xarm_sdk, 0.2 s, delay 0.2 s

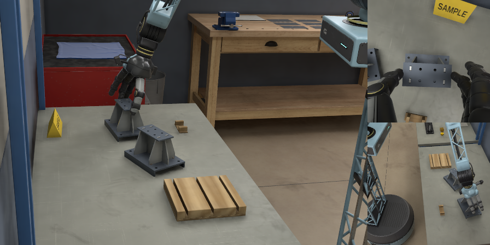R 815 -171 115, 30 11 -95, 42 -91 3, 115, tips 0 -73 176, 30 95 176, 0 65 178, -30 94 176. Camera 634 1541 722, -1 -93 -37, -100 -1 5
arm.set_servo_cartesian([815.1, -170.6, 115.0, 178.5, -18.6, 25.0])
arm.set_gripper_position(640)
arm.move_thumb(0.0, -73.1, 176.2)
arm.move_index(30.3, 95.0, 176.4)
arm.move_middle(0.0, 64.8, 178.2)
arm.move_ring(-30.3, 94.0, 176.0)

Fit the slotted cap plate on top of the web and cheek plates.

arm.set_servo_cartesian([814.7, -169.3, 112.9, 178.5, -18.6, 25.1])
arm.set_gripper_position(650)
arm.move_thumb(0.0, -74.2, 176.2)
arm.move_index(30.3, 95.7, 175.8)
arm.move_middle(0.0, 65.9, 178.2)
arm.move_ring(-30.3, 94.1, 175.9)
